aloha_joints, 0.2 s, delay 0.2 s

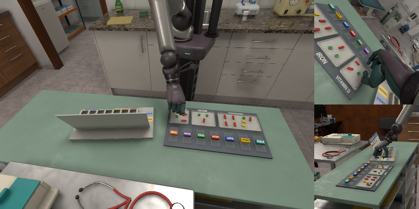R joints 8 44 29 115 5 -7 -39, 497 190 866, 0 0 -100, 75 66 0, 12, tips 17 28 107, 17 66 108, 6 43 74, -10 41 66, -21 39 59. Torso joints 706. Base. Camera 988 385 1414, -61 -38 -69, -50 87 -4
[0.148, 0.768, 0.513, 2.003, 0.085, -0.123, -0.676, 0.13, 0.017, 0.028, 0.107, 0.017, 0.066, 0.108, 0.006, 0.043, 0.074, -0.010, 0.041, 0.066, -0.021, 0.039, 0.059, 0.706, 0.000, 0.000, 0.000]

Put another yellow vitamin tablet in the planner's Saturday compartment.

[-0.218, 0.748, 0.399, 1.977, 0.221, -0.157, -0.623, 0.12, 0.017, 0.027, 0.107, 0.017, 0.066, 0.108, 0.006, 0.043, 0.074, -0.010, 0.041, 0.066, -0.022, 0.040, 0.059, 0.706, 0.000, 0.000, 0.000]
